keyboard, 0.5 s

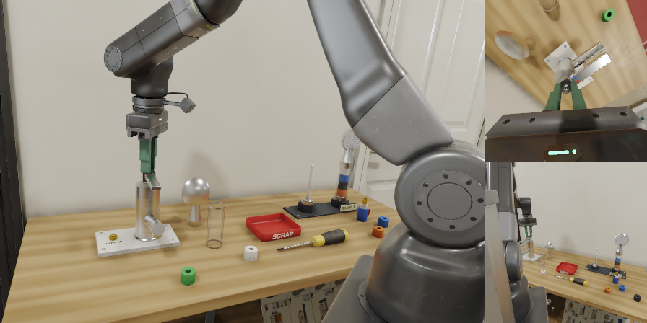R -192 232 746, -1 100 0, -13 0 -99, 18. Base. Camera 415, 2 26 96, 100 -8 0

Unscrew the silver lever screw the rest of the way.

> e1 x11
